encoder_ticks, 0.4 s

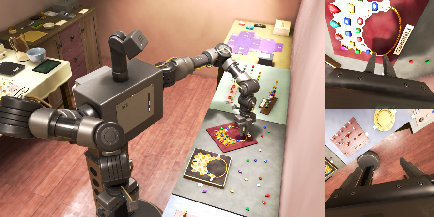R joints -25 140 34 112 -69 39 146, 446 -382 404, 0 0 -100, 0 -100 0, 110. L joints 90 82 -117 99 -57 -2 78, 384 580 53, 11 -6 -99, 45 89 0, 21. Torso joints 830. Camera 898 -715 1206, -52 61 -60, 75 66 0
1764,3640,2439,3325,1266,2497,3709,110,3075,2986,719,3171,1400,2023,2936,21,830

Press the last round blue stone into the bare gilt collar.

1763,3640,2439,3325,1266,2496,3709,110,3058,2936,690,2921,1449,2107,3187,21,830
